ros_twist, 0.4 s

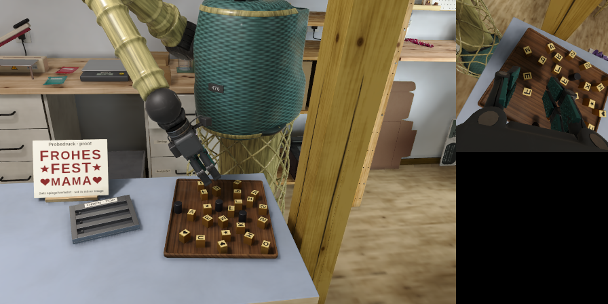R 524 165 939, -36 35 -87, 71 70 -1, 56. Base. Camera 1269 607 1460, -79 -40 -47, -48 88 4

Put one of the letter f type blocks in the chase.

twist: {linear: {x: 0.003, y: 0.002, z: -0.044}, angular: {x: 0.00, y: 0.00, z: 0.00}}
gripper: {position: 0.034}
cmd_vel: {linear: {x: 0.000, y: 0.000}, angular: {z: 0.000}}
